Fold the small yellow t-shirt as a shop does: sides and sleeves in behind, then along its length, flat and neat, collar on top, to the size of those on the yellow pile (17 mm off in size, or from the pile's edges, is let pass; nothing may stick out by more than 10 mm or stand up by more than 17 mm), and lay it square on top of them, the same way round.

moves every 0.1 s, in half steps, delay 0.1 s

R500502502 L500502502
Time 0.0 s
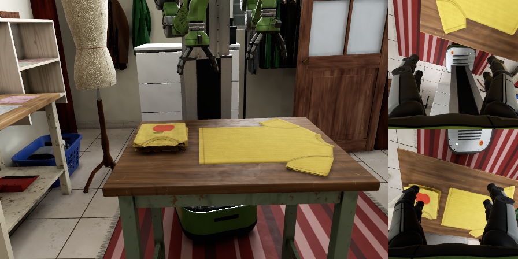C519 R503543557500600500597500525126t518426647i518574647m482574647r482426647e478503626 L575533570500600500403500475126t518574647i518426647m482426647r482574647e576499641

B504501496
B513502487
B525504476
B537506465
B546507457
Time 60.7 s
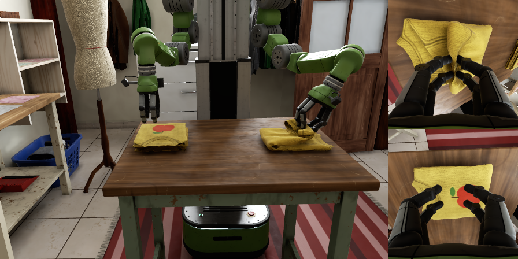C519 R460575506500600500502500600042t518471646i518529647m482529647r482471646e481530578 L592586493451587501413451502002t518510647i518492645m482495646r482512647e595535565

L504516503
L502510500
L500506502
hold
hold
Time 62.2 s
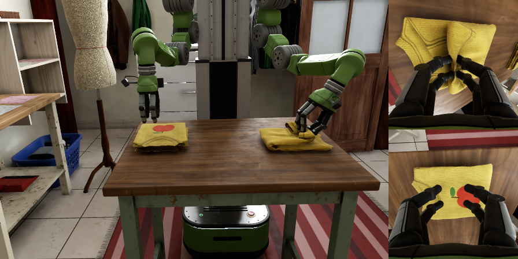C519 R460575506500600500502500600042t518471646i518529647m482529647r482471646e481530578 L593588493451587501413451502002t518510647i518492645m482495646r482512647e595536565

L502498502501500494500t500520500i500479501m500477500r500516499
L500498502499500494500t500526500i500470502m500468501r500526500
L500498502499500494500t500528500i500465502m500465501r500531501
L502498502501500494500t500514500i500482500m500481500r500518500
L502500500501500494500t500503500i500494500m500494500r500506500
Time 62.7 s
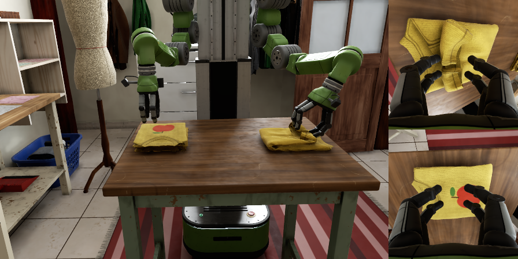C519 R460575506500600500502500600042t518471646i518529647m482529647r482471646e481530578 L593587493456590501410456502059t518538646i518463647m482463647r482537647e594536565

L502500500499500494500r500499500
L502500502499500494500i500501500
L502500502499500494500m500501500
L502498500501500494500
L502498500501500494500
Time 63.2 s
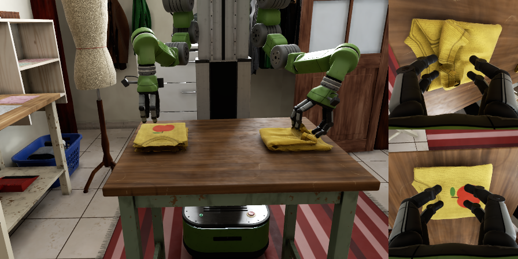C519 R460575506500600500502500600042t518471646i518529647m482529647r482471646e481530578 L594586493462592501408461502061t518538647i518462647m482462647r482538647e593535566

L500498500499500494500
L500500502499500494500
L502500502501500494500
L502500502501500494500
L502498502499500494500
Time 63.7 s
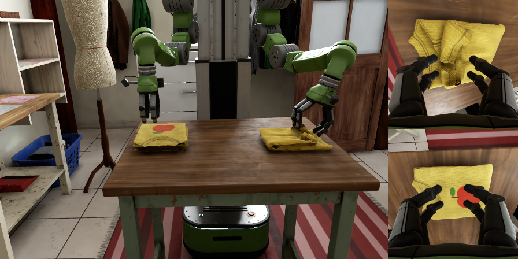C519 R460575506500600500502500600042t518471646i518529647m482529647r482471646e481530578 L595586493466594501406466502061t518538647i518462647m482462647r482538647e592535566

L502500502499500494500
hold
hold
L492502501500500490500
L486504502499500482500
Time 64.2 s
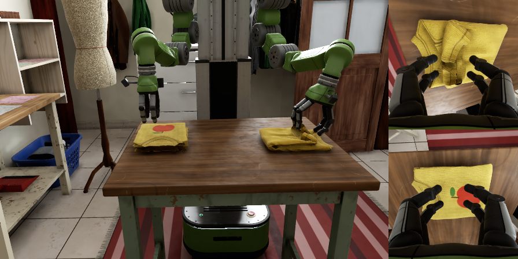C519 R460575506500600500502500600042t518471646i518529647m482529647r482471646e481530578 L594586493472596500404472502061t518538647i518462646m482462647r482538647e591535567

L483506504499500478500
L486506502500500476500
L484506502501500478500
L486506502501500478500
L490508502499500480500
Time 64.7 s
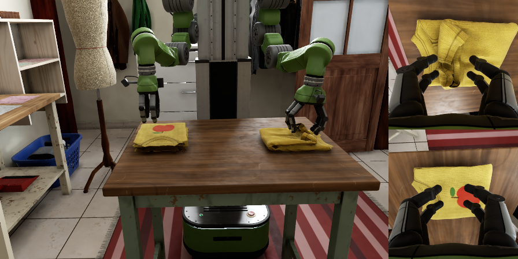C519 R460575506500600500502500600042t518471646i518529647m482529647r482471646e481530578 L591587493491600500400491502061t518538647i518462646m482462647r482538647e587536569

L496510501499500482500
L498510502500500484500
L498508502500500484500
L498510502498500484500
L500510502498500484500
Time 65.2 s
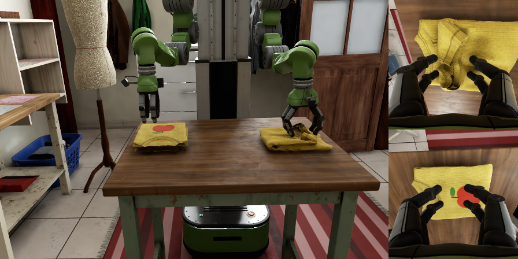C519 R460575506500600500502500600042t518471646i518529647m482529647r482471646e481530578 L590589494508600500400508502061t518538647i518462646m482462647r482538647e585537570

L506506501
L516502500
L522502501500500500500
L524502502
L524502502
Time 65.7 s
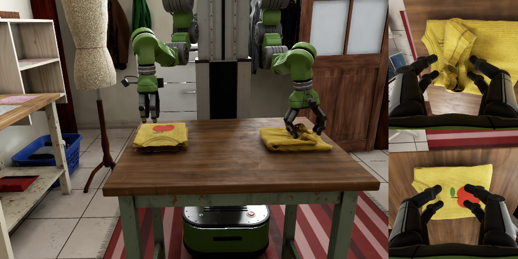C519 R460575506500600500502500600042t518471646i518529647m482529647r482471646e481530578 L595590493514599499401514502061t518538647i518462646m482462647r482538647e584537571

L522502501
L522502501
L522502501
L522500501
L520498501
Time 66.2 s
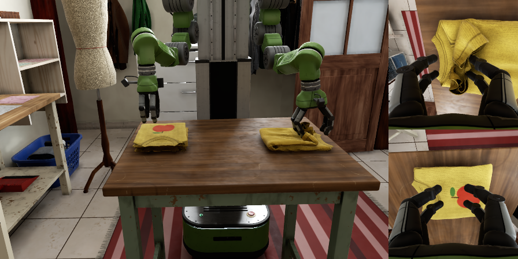C519 R460575506500600500502500600042t518471646i518529647m482529647r482471646e481530578 L601590493514599499401514502061t518538647i518462646m482462647r482538647e586537570

L518496501
L518496503
L520496503
L520498501
L522500501
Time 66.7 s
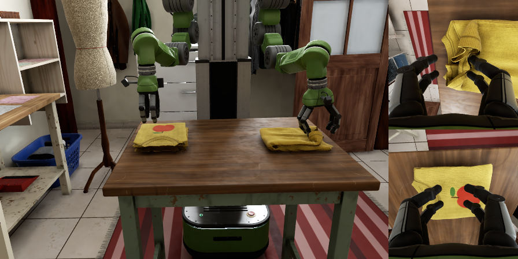C519 R460575506500600500502500600042t518471646i518529647m482529647r482471646e481530578 L605588493514599499401514502061t518538647i518462646m482462647r482538647e587536570

L526502502
L526502502
L526504500
L526504500
L526502502
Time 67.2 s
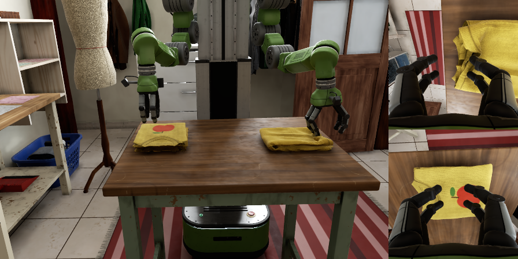C519 R460575506500600500502500600042t518471646i518529647m482529647r482471646e481530578 L612588493514599499401514502061t518538647i518462646m482462647r482538647e588536569

L516502502
hold
hold
hold
L508502501e503506494
L520502501e505506493
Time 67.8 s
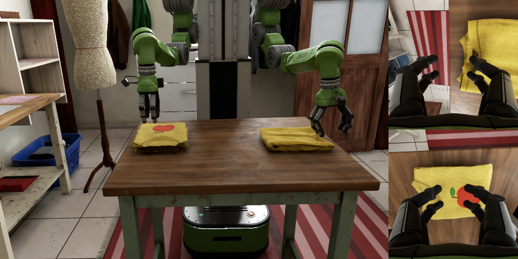C519 R460575506500600500502500600042t518471646i518529647m482529647r482471646e481530578 L615589493514599499401514502061t518538647i518462646m482462647r482538647e589536568

L524502502e507500493
L524500500e507494493
L518492501e505490493
Re500496498 L512480502e505484495
L510476503
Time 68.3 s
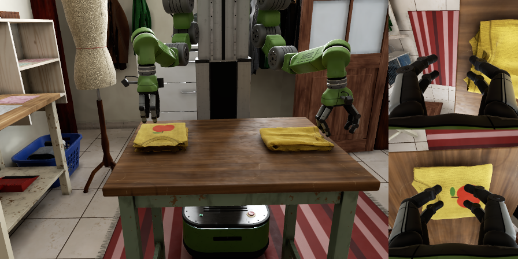C519 R460575506500600500502500600042t518471646i518529647m482529647r482471646e481531578 L620588493514599499401514502061t518538647i518462646m482462647r482538647e591537567

L510478503
L506486501
hold
hold
hold
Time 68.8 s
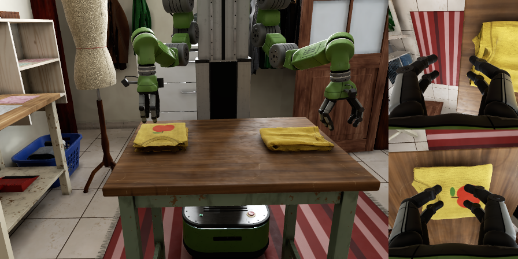C519 R460575506500600500502500600042t518471646i518529647m482529647r482471646e481531578 L622583493514599499401514502061t518538647i518462646m482462647r482538647e592534566

L475494502501500506500t500506500i500494500m500494500r500506500
L451488503500500514500t500511500i500489500m500489500r500511500
L443486503499500518500t500516500i500484500m500484500r500516500
L443484503499500518500t500514500i500485500m500485500r500515500
L445492504500500512500
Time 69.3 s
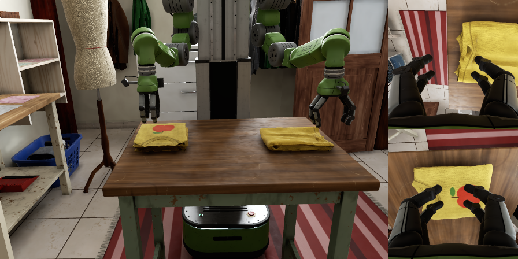C519 R460575506500600500502500600042t518471646i518529647m482529647r482471646e481531578 L611580493502600500400502502091t518554647i518447647m482447647r482553647e590533567

L449498502
L451502501
L453502503
L453502503
L453502503
